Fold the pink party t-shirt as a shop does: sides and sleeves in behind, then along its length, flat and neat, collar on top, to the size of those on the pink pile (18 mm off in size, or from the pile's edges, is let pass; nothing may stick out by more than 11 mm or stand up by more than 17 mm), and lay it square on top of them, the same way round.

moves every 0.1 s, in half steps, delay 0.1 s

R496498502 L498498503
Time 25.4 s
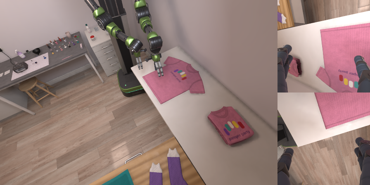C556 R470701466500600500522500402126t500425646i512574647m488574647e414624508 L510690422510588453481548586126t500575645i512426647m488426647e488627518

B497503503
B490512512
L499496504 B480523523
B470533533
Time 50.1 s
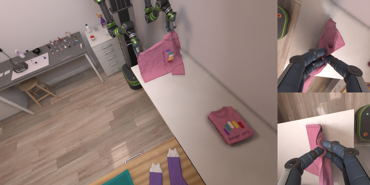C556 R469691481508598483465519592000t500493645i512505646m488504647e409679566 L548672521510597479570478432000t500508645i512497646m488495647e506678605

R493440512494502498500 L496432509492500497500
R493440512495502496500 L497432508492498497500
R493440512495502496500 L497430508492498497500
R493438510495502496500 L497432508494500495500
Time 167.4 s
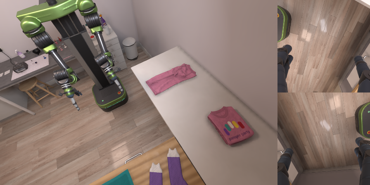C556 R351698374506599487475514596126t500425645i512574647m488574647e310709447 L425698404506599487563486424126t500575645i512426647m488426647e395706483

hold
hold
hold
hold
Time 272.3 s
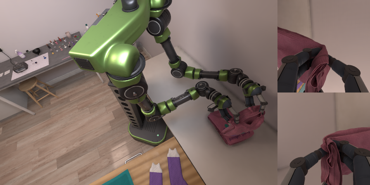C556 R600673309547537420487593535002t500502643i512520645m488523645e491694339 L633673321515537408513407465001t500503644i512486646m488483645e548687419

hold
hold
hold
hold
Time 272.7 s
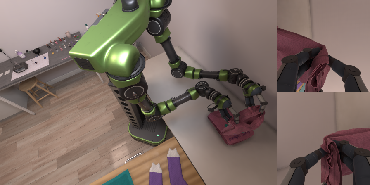C556 R600673309547537420487593535002t500502643i512520645m488523645e491694339 L633673321515537408513407465001t500503644i512486646m488483645e548687419

R501498498 L501498498
R505498496 L505498496
R512498494 L512498494
R517500490 L518498493
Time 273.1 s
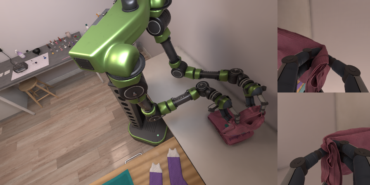C556 R601673309547536420487593535002t500502643i512520645m488523645e492694339 L634673321515537408513407465001t500503644i512486646m488483645e548686419

R523500490 L523498490
R524500488 L524500488
R525498486 L525502486
R524500485 L524502485
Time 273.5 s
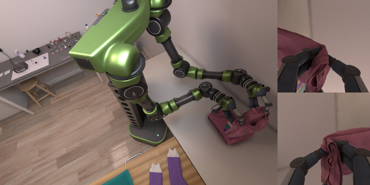C556 R605673307547536420487593535002t500502643i512520645m488523645e495694339 L638674319514537408513407465001t500503644i512486646m488483645e552684417

R524500485 L524504485
R522500487 L524504485
R524502485 L522506484
R522502484501500498500 L522506484
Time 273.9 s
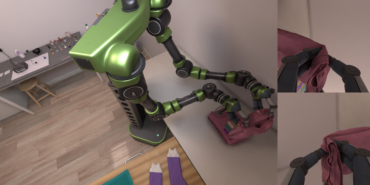C556 R609674304547537420487593535002t500502643i512520645m488523645e498693339 L642675316514537408513407465001t500503644i512486646m488483645e556682415

R520504483 L519510484503500500500
R518506483503500500500 L519512484
R515510484 L515514484503500500500
R515514484504500501500 L514516485503500500500
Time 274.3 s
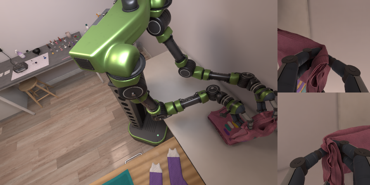C556 R613675301547537420487593536002t500502643i512520645m488523645e502692339 L646677313514538408513408464001t500503644i512486646m488483645e560679412

R514516485 L512518487
R512518487 L512522487502500501500
R508520489502500501500 L510522487502500501500
R506518489 L506520489
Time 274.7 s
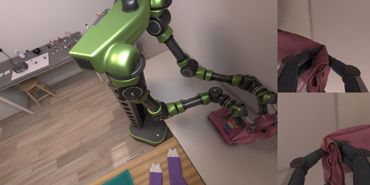C556 R616678298547539421487592537002t500502643i512520645m488523645e503691339 L649680310514539409513408463001t500503644i512486646m488483645e563676410

R503514492 L503516492503500500500
R502510494 L502510494
R500504497503500500500
R498502499 L498502499
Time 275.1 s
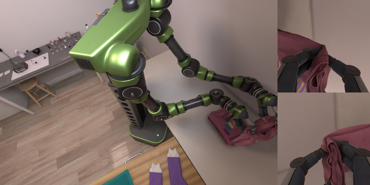C556 R617681297547539421487592538002t500502643i512520645m488523645e504691338 L650683309514540409513408462001t500503644i512486646m488483645e564674409

hold
R497498500500500500500
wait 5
R497504500 L496502502
R496510502 L496508502502500501500
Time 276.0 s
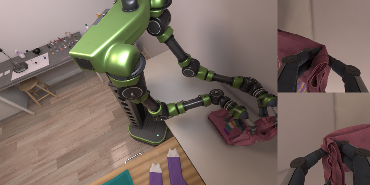C556 R617681297547540421486591538002t500502643i512520645m488523645e504691338 L650684309514540409513409462001t500503644i512486646m488483645e564674409

R495518504 L495516504
R492524507502500501500 L494522505502500501500
R490528510 L490528510502500501500
R488528516504500501500 L489530514503500502500
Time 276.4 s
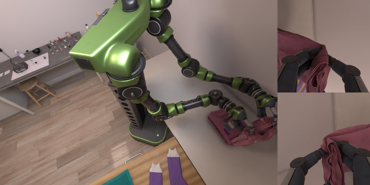C556 R616684297546541421486591539002t500502643i512520645m488523645e503691338 L650687309514541410514409461001t500503644i512486646m488483645e564674409

R489526522 L489528522
R490524527 L489524524503500500500
R488524529502500501500 L488522529503500500500
R487522530 L488520529
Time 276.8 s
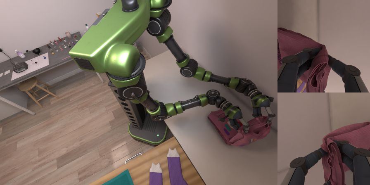C556 R615689301546542422486590540002t500502643i512520645m488523645e501692339 L648692313514542411515410459001t500503644i512486646m488483645e562676411

R487522530503500500500 L488520529502500501500
R487522530503500500500 L487522528
R487522530 L488520529502500501500
R487522530503500502500 L488518529503500500500
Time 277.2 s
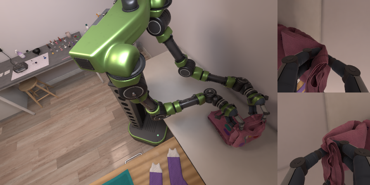C556 R613694306547543423485590541002t500502643i512520645m488523645e500692340 L646696317514543411515410459001t500503644i512486646m488483645e560679414

R487520530 L488518529
R489520532 L487518528503502500500
R487520530503500500500 L487520528
R487520530503500500500 L488520529503500502500
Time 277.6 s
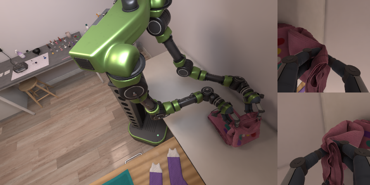C556 R611697312546544423484589542002t500502643i512520645m488523645e499693341 L645700322513545412515411457001t500503644i512486646m488483645e557681417

R487522530504500501500 L488518529
R488522529 L488520529
R488524529 L487520528503500500500
R487524528503502500500 L490522527
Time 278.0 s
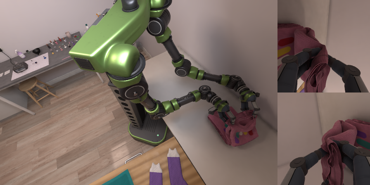C556 R610701316546546424484588544002t500502643i512520645m488523645e498693342 L643703327513546412516412456001t500503644i512486646m488483645e555683419

R487524528 L490522527504500501500
R490524527504500501500 L490522527
R490524527 L488522526
R488526526503500502500 L488522526502502501500
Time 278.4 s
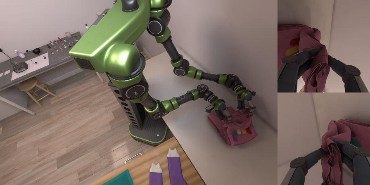C556 R608705321546547424484588545002t500502643i512520645m488523645e498693343 L642707332513548413517413454001t500503644i512486646m488483645e552685422

R488526526 L488524526
R488526526 L488522526502500501500
R490526527504500501500 L489524524504500501500
R488526526 L489524524
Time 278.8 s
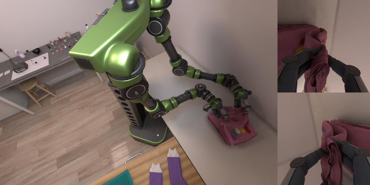C556 R607710326545548425483587546002t500503643i512520645m488523645e498693344 L640712336512548413517413454001t500503644i512486646m488483646e550686424

R489526524504500501500 L489526524504500501500
R490526523504500501500 L489526524
R490526523504500501500 L490522523504500501500
R490524520 L490520520
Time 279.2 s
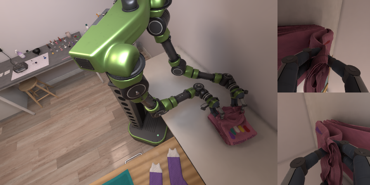C556 R605716331545550426483586548002t500503643i512521645m488523645e498692345 L639717341512551415518414452001t500503644i512486646m488483646e548688425

R491520516504500501500 L491516516
R492514511 L493512512502500501500
R495508506 L495506506
hold
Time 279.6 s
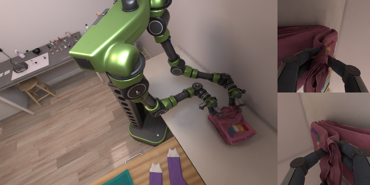C556 R604719334545552427482585550002t500503643i512521645m488523645e498692346 L637720344512552415518415450001t500503644i512486646m488483646e547688427

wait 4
L498498499
hold
hold
hold
R497500500 L497500500
R498502503 L496502502
R495506506 L495504506503500500500
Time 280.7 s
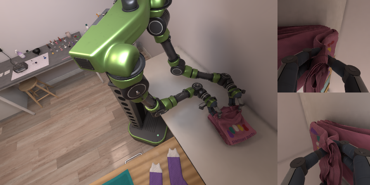C556 R604720334545552427482585550002t500503643i512521645m488523645e499692346 L637720344512552416518415450001t500503644i512486646m488483646e547688427

R496508509502500501500 L494508511
R494510511 L495510514503500500500
R495512514504500501500 L495512514503500500500
R495514514504500501500i500477491 L495512514504500501500
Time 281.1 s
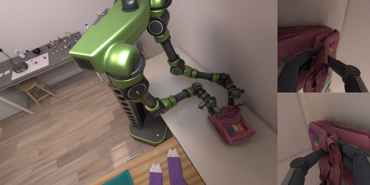C556 R603721335544553428481584550002t500503643i512521645m488523645e499692347 L637722346512553416518416449001t500503644i512486646m488483646e547689427

R495514514504502501500 L493512512
R493514512504502501500 L493512512504500501500
R493514512506500502500 L493512512504500501500
R494512511506500502500 L495512514504500501500
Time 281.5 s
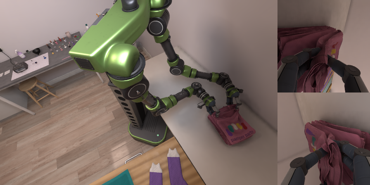C556 R603724337544554428481583552002t500503643i512521645m488523645e500692348 L637724348512555417519417448001t500503644i512486646m488483646e546689428

R496512509 L495510514504500501500
R497508508504500501500 L494508511503500502500
R497506508 L495506506
R496504505 L498502503502502501500
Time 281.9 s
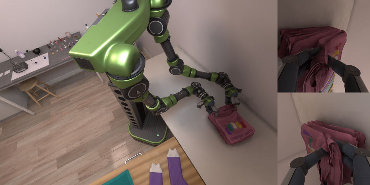C556 R602726339543557430480582554002t500503643i512521645m488523645e500691348 L636726350511557419519419445001t500503644i512486646m488483646e545689429

hold
hold
hold
hold
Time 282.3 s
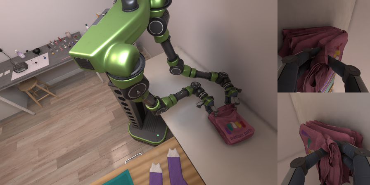C556 R602727340543558431480581555002t500503643i512521645m488523645e500691348 L636727351510558419520419445001t500503644i512486646m488483646e545689429

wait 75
R498494499 L497494500i500525488
R498490499t500515488i500483494m500483494 L497488500t500482488i500518492m500518493
R498490499t500491499i500495499m500494499 L497486500t500505498i500501498m500503498
R497492500t500472503i500505501m500503501 L497488500t500523502i500488501m500492501
Rt500469503i500508501m500506501 Lt500526502i500485501m500489501
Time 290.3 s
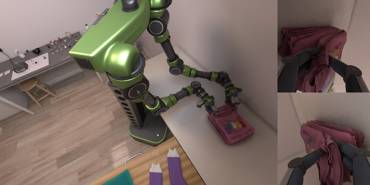C556 R602726340543558431480581555006t500497642i512519645m488521645e500691348 L636725351510558419520419445005t500506643i512486645m488483645e545689429

R496496502t500471502i500510502m500508502 L497496500t500525502i500484501m500487501
R495498504t500488501i500505501m500504501 L495498504t500511500i500492500m500494500
R494498508t500498500 L494498508t500502500i500498500m500498500
R493498512t500503500 L493498512m500501500
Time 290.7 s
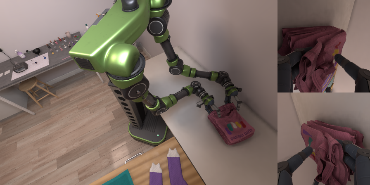C556 R602725341543558431480581555043t500468645i512528647m488528647e500692348 L635725351510558419519419445043t500531645i512471646m488471646e545690429

R491498518 L491498518
R490500523 L489498522t500499500
R489502524 L489500524
R488502526 L488500526
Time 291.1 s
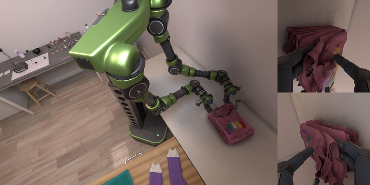C556 R601725343543558431480581555040t500470645i512528647m488528647e500691349 L634725354510558419519419445041t500530645i512472646m488472646e543690430

R487500528 L487500528
R487500528 L486500529
R486498529 L487500530
R487498530 L487498530
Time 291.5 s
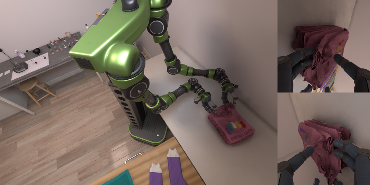C556 R599726349543558431480581555040t500471645i512528647m488528647e500691351 L632725359510558419519419445040t500529645i512472646m488472646e540691432

R488498529 L487496528
R488498529 L487496528
R487496528 L487498528
R487494528 L488494526
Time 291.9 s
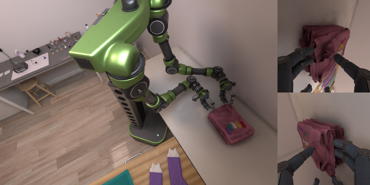C556 R597726354543558431480581555040t500471645i512528647m488528647e501690353 L631725365510558419520419445040t500529645i512472646m488472646e538692434

R488494526 L489494524
R490494520 L490492520
R492494514 L491494516
hold
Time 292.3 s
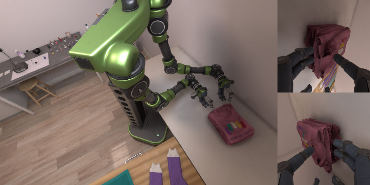C556 R596725358543558431480581555040t500471645i512528647m488528647e501690355 L629724369510558419519419445040t500529645i512472646m488472646e535693435

L496496505
R497498500 L497496500
hold
hold
R497490498503500502500t500496500i500505500m500504500 L498492499503498500500t500504500i500495500m500495500
